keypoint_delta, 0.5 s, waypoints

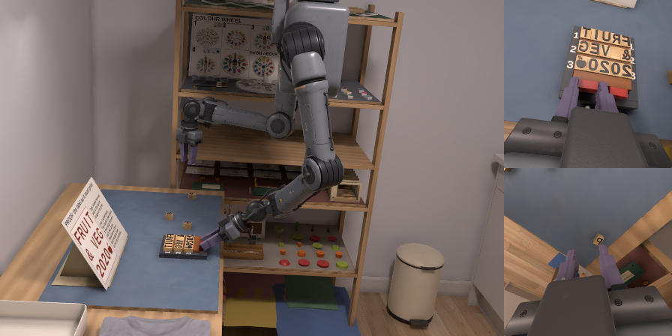R -194 719 2072, 0 100 0, -81 0 59, 33. L -89 866 1670, -80 60 -2, -3 -1 100, 29. Base. Camera 920, 3 33 94, 100 -8 0

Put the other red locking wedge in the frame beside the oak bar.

R500500500 L499504499500500515501500485 B500500500
